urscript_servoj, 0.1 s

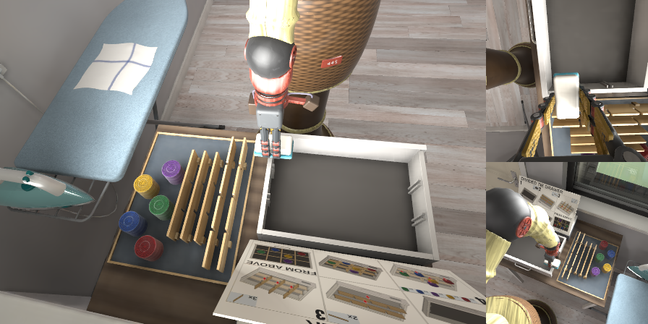R joints 32 19 43 101 1 16 80, 410 -236 138, 0 0 -100, 92 -39 0, 49. Torso joints 415. Camera 773 -332 728, -49 1 -87, 22 97 -11
servoj([0.5621, 0.3363, 0.7552, 1.7712, 0.0157, 0.2802, 1.3891])
rq_move(161)
set_torso([0.415])

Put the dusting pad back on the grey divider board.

servoj([0.6860, 0.3531, 0.7462, 1.7506, -0.0179, 0.2926, 1.2981])
rq_move(179)
